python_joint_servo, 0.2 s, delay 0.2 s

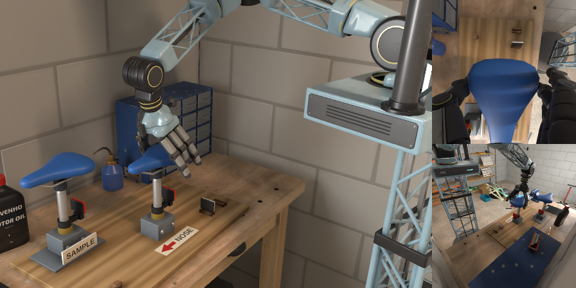R joints -6 74 62 103 -80 77 -93, 517 413 256, 8 -29 -95, -96 -27 0, 115, tips 0 -73 176, 30 95 177, 0 66 178, -30 99 175. Torso joints 862. Camera -490 1113 801, 69 -62 -38, -66 -75 3
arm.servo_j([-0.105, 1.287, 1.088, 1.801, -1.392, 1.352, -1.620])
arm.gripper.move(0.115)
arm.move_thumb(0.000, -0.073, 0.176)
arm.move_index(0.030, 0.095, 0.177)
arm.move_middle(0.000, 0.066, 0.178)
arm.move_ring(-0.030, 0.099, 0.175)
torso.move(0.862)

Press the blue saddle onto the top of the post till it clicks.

arm.servo_j([-0.108, 1.300, 1.074, 1.798, -1.400, 1.341, -1.621])
arm.gripper.move(0.094)
arm.move_thumb(0.000, -0.032, 0.176)
arm.move_index(0.030, 0.094, 0.177)
arm.move_middle(0.000, 0.008, 0.170)
